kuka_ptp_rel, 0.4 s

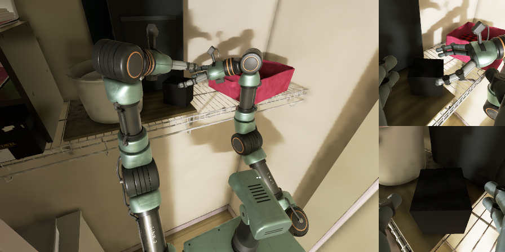R joints 121 -5 57 42 -108 90, 529 -32 1756, 63 67 -38, 73 -69 0, 112, tips 0 -65 146, 12 65 147, -12 65 147. L joints 136 -2 49 45 -108 94, 439 60 1848, 68 -68 -28, -71 -71 0, 119, tips 0 69 145, 12 -67 146, -12 -67 146. Torso joints 796. Camera -88 242 2012, 74 -34 -58, -41 -91 1

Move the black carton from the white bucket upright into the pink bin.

R: PTP_REL {A1 -0.57, A2 -2.99, A3 -4.11, A4 -3.88, A5 0.10, A6 -1.83}
R: GRIP(98.7)
R: SET_thumb({thumb_x 0.0, thumb_y 1.4, thumb_z -2.2})
R: SET_index({index_x 0.0, index_y -3.4, index_z -1.5})
R: SET_middle({middle_x 0.0, middle_y -3.4, middle_z -1.5})
L: GRIP(119.2)
